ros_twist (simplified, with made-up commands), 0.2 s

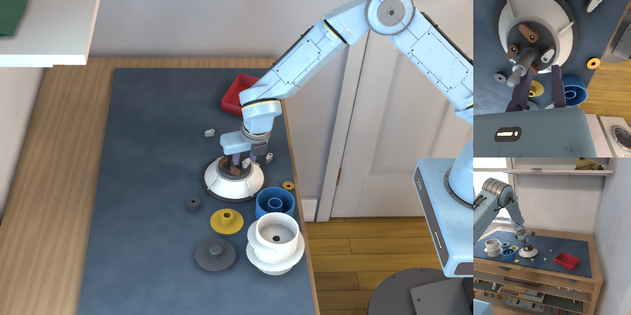R 618 -58 105, 5 -16 -99, -96 -29 0, 33. Base. Camera 732 1052 1158, -5 -72 -69, -100 4 4

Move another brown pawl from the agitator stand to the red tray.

twist: {linear: {x: 0.031, y: 0.048, z: 0.002}, angular: {x: 0.01, y: 0.00, z: -1.54}}
gripper: {position: 0.033}
cmd_vel: {linear: {x: 0.000, y: 0.000}, angular: {z: 0.00}}
